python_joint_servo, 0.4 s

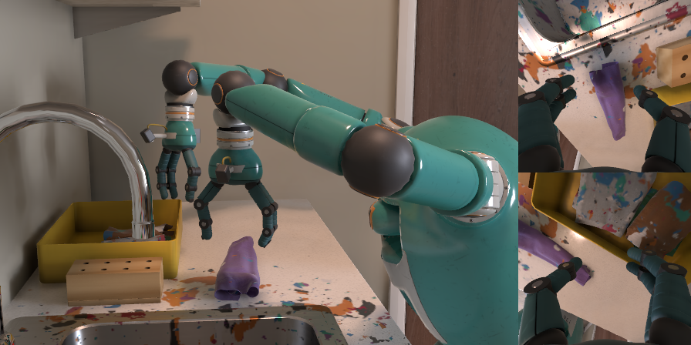R joints 136 43 -89 67 118 -88 110, 580 -21 130, 3 13 -99, 55 -83 -9, 65, tips 0 -42 145, 12 40 147, -12 40 147. L joints 116 78 -64 106 -72 102 38, 472 234 114, 1 -1 -100, 94 -35 1, 85, tips 0 51 145, 12 -50 147, -12 -50 147. Torso joints 394. Base. Camera 501 1267 412, -6 -98 -18, -100 7 -1
right.servo_j([2.377, 0.742, -1.553, 1.175, 2.054, -1.528, 1.920])
right.gripper.move(0.065)
right.move_thumb(0.000, -0.042, 0.145)
right.move_index(0.012, 0.040, 0.147)
right.move_middle(-0.012, 0.040, 0.147)
left.servo_j([2.027, 1.366, -1.122, 1.858, -1.250, 1.787, 0.660])
left.gripper.move(0.085)
left.move_thumb(0.000, 0.051, 0.145)
left.move_index(0.012, -0.050, 0.147)
left.move_middle(-0.012, -0.050, 0.147)
torso.move(0.394)
base.move(0.000, 0.000, 0.000)

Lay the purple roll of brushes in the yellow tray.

right.servo_j([2.384, 0.747, -1.520, 1.282, 2.050, -1.581, 1.799])
right.gripper.move(0.070)
right.move_thumb(0.000, -0.046, 0.145)
right.move_index(0.012, 0.044, 0.147)
right.move_middle(-0.012, 0.044, 0.147)
left.servo_j([2.012, 1.366, -1.132, 1.874, -1.262, 1.765, 0.741])
left.gripper.move(0.089)
left.move_thumb(0.000, 0.054, 0.145)
left.move_index(0.012, -0.053, 0.147)
left.move_middle(-0.012, -0.053, 0.147)
